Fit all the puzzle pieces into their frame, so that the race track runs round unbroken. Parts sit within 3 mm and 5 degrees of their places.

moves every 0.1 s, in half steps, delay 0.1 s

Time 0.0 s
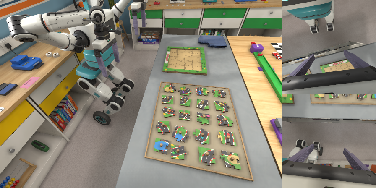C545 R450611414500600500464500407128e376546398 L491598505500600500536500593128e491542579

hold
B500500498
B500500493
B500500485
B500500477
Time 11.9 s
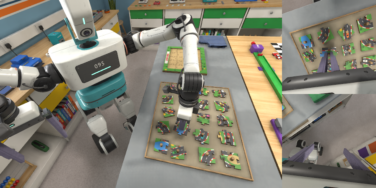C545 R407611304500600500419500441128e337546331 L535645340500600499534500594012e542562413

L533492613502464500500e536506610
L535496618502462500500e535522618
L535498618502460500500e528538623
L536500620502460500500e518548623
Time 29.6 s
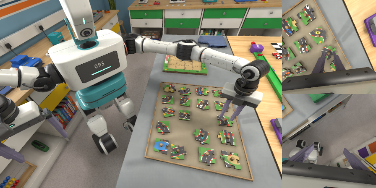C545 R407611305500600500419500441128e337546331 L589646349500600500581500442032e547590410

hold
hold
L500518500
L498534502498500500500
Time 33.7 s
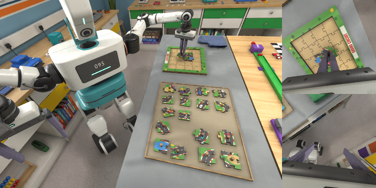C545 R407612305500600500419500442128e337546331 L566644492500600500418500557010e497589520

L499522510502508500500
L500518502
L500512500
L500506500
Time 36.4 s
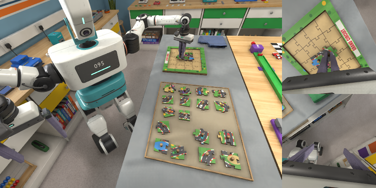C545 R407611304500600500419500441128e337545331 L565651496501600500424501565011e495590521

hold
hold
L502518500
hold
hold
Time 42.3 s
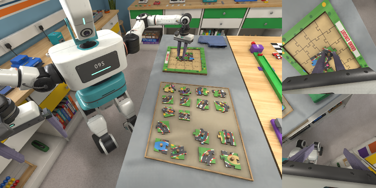C545 R407611305500600500419500442128e337546331 L565650495500600500424500565032e495589521

L489478430500476500500
L486486409500468500500
L483490391500464502500e546496486
L482496380500460502500e563502478
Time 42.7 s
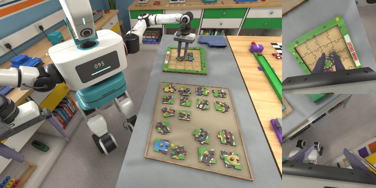C545 R407611305500600500419500441128e337546331 L563644480500600500414500551032e500588520

L482498380500460500500
L482500380498460500500
L480502380498458500500
L482500380498458500500
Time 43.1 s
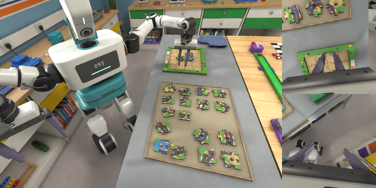C545 R407611305500600500419500441128e337545331 L559644457500600501404500527032e515587513

L482500380498460500500
L482500380498460502500
L482500380498460502500
L482500380498458500500
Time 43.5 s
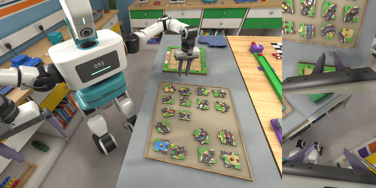C545 R407611305500600500419500441128e337545331 L554644430500600500400500496032e535589498

L482500380498458500500
L480502380500460500500
L480500380500460500500e547512379
L482500380498460498500
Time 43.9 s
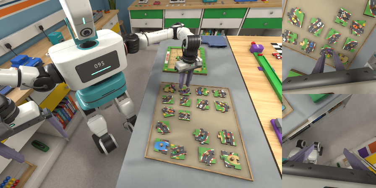C545 R407611305500600500419500441128e337545331 L550644400500600500408500461032e551594472

L482500380498460498500
L481502388498462500500
L485506403498468500500
L490510424498474500500
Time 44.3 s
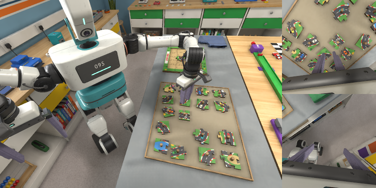C545 R407611304500600500419500442128e337546331 L545644374500600501424500436032e555595445

L493512447498482500500
L496510469498490500500
L498506484498494500500
L499504492
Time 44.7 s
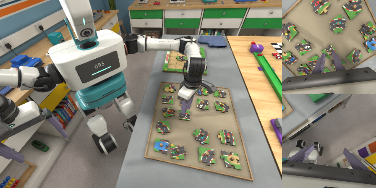C545 R407611304500600500419500441128e337546331 L543646361500600500434500425032e554596433

hold
hold
hold
L500516500
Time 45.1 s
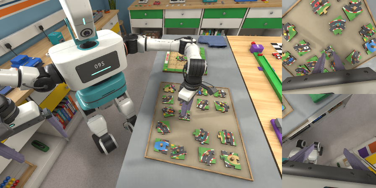C545 R407611305500600500419500441128e337546331 L543647360500600500435500424032e554596432

L500530500500500498500
L500528500
L500520500500500500468
L500512500
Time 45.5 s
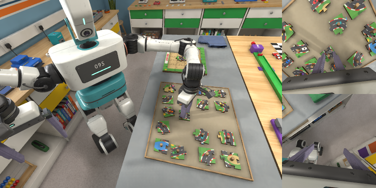C545 R407611305500600500419500441128e337546331 L543652360501600500435500424032e554598433

hold
hold
hold
hold
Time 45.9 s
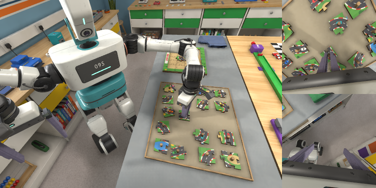C545 R407611305500600500419500441128e337546331 L543653360501600500435500424011e554599433

L500496500
L500484500
L500472502
L502466512500504500500
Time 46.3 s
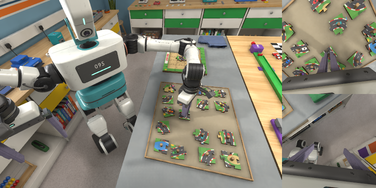C545 R407611305500600500419500441128e337546331 L543650360501600500435500424010e554598433

L505466525500510500500
L511470550500516500500
L516476575502524500500
L519484599502532500500
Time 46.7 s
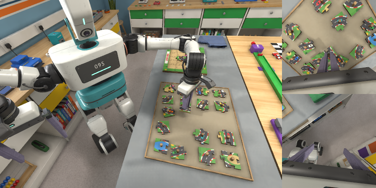C545 R407611304500600500419500441128e337546331 L545644368501600499428500431010e555596438

L519492616502538502500
L520496624502540502500
L517498625502540500500
L513500625502540500500
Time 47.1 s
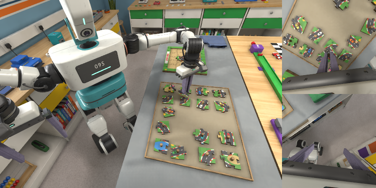C545 R407611305500600500419500441128e337546331 L550642394501600499411500455010e553594463

L513502625502540500500
L511502625502540502500
L509500624502540502500
L507498626500540500500e406486600
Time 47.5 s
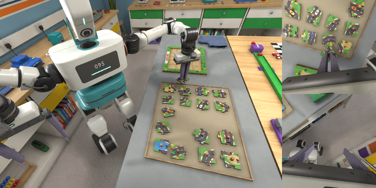C545 R407611305500600500419500442128e337546331 L552642422500600499401500484010e540590491

L505500626500540500500
L503500626502540500500
L501500627502540500500
L497500625502542500500
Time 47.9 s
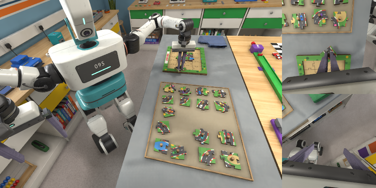C545 R407611305500600500419500441128e337546331 L553642450500600499401500515010e518588512

L497500625502542500500e400490537
L497500627502540498500
L493500624502540498500
L493504610502536500500
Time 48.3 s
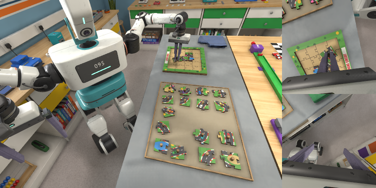C545 R407611304500600500419500441128e337545331 L553642475500600499409501541010e494587521

L494508592502530500500e453512506
L495514570502524500500e465512503
L496518548502516500500e480510501
L499522524502510500500
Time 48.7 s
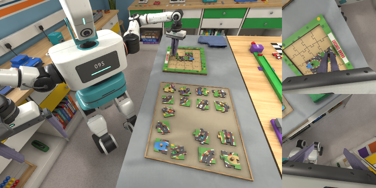C545 R407611305500600500419500442128e337546331 L551644496500600499421501561010e482589523

L499524510
L499518504
L502512500
hold
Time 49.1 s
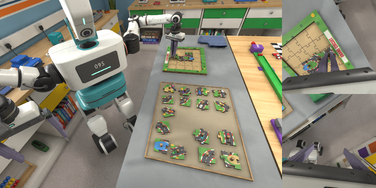C545 R407611304500600500419500441128e337546331 L551649499500600499423500564010e480591523

hold
hold
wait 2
L498500498
L496502497
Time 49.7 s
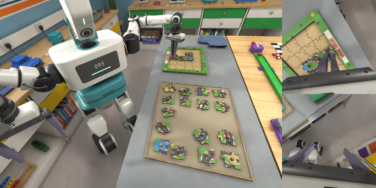C545 R407611305500600500419500441128e337546331 L551649499500600500423500564010e480591523

L496506497
L500510498
L500514500
L500516500
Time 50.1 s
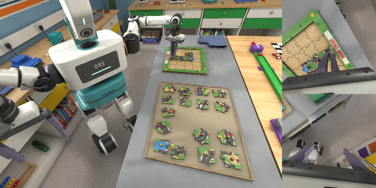C545 R407611305500600500419500441128e337546331 L550651499500600500423500564010e480591523

L500510500
hold
hold
L500502500500498500522
hold
